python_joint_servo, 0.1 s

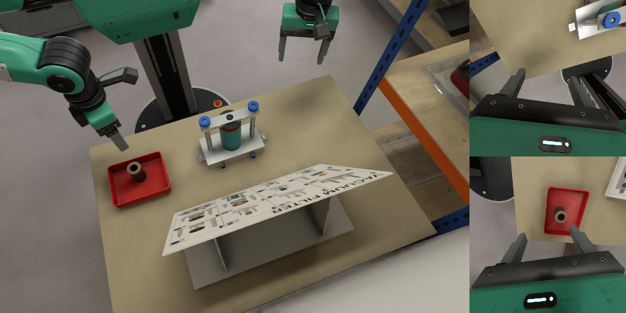R joints 125 40 -121 125 -72 70 149, 453 -160 179, 1 0 -100, 96 27 1, 80. L joints 111 67 -95 126 -76 97 -149, 443 309 234, 1 0 -100, -47 -88 0, 80. Torso joints 594. Base. Camera 888 -3 745, -44 13 -89, 34 94 -3
right.servo_j([2.178, 0.696, -2.106, 2.181, -1.261, 1.228, 2.605])
right.gripper.move(0.080)
left.servo_j([1.938, 1.178, -1.658, 2.194, -1.318, 1.686, -2.605])
left.gripper.move(0.080)
torso.move(0.594)
base.move(0.000, 0.000, 0.000)

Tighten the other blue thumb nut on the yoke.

right.servo_j([2.209, 0.707, -2.090, 2.201, -1.230, 1.248, 2.594])
left.servo_j([1.938, 1.178, -1.659, 2.194, -1.319, 1.687, -2.605])
